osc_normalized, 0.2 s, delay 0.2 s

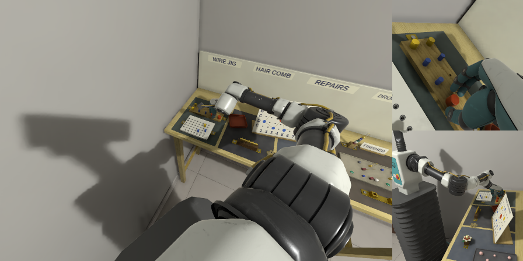R 445 -513 881, 11 -8 -99, 80 -58 14, 25, tips 15 27 124, 24 67 125, 6 67 125, -10 40 66, -21 39 60. Base. Head -40 49. Camera 70 -56 1436, 47 -42 -77, -64 -76 2

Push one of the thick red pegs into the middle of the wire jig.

[0.000, 0.000, 0.000, 0.000, 0.000, 0.000, 0.78, 0.001, 0.017, 0.000, 0.000, -0.019, 0.000, 0.000, -0.025, 0.001, 0.000, 0.000, 0.000, 0.000, 0.000, 0.000, 0.000, 0.000, 0.000, 0.000, 0.000]
